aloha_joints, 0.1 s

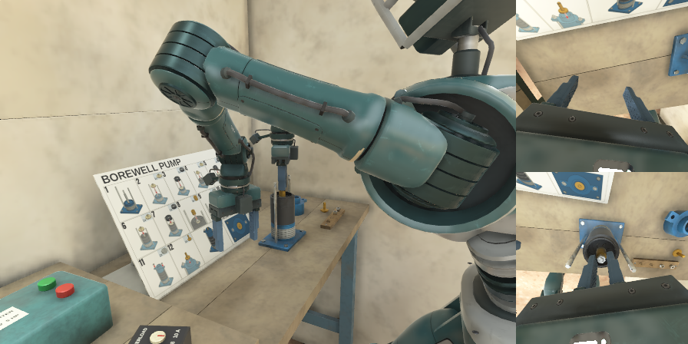R joints 91 39 -84 105 -89 97 -135, 445 -149 171, 1 -1 -100, 35 -94 2, 19. L joints 115 22 -128 103 -71 59 45, 439 94 100, 1 -1 -100, -39 -92 0, 82. Torso joints 324. Base. Camera 37 639 410, 52 -83 -22, -85 -52 -3
[2.015, 0.385, -2.230, 1.800, -1.234, 1.033, 0.790, 0.74, 1.584, 0.685, -1.459, 1.833, -1.547, 1.691, -2.349, 0.17, 0.324, 0.000, 0.000, 0.000]

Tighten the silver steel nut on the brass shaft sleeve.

[2.015, 0.384, -2.230, 1.800, -1.234, 1.033, 0.790, 0.74, 1.584, 0.684, -1.460, 1.831, -1.546, 1.693, -2.352, 0.17, 0.324, 0.000, 0.000, 0.000]
